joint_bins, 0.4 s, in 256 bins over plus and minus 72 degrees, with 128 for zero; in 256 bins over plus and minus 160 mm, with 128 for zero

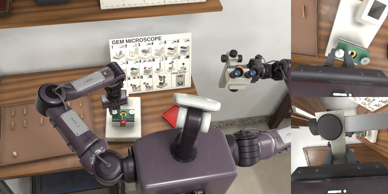R joints 40 79 -35 80 -65 79 119, 483 -348 346, 15 99 0, 0 0 -100, 30. L joints 106 36 -115 101 -73 10 159, 486 163 139, 0 0 -100, 10 -99 0, 23. Torso joints 829. Base. Camera -357 224 1404, 58 -14 -81, -17 -98 4

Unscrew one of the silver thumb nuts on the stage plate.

128 128 128 128 128 128 128 0 137 124 117 130 137 133 43 80 128 128 128 128
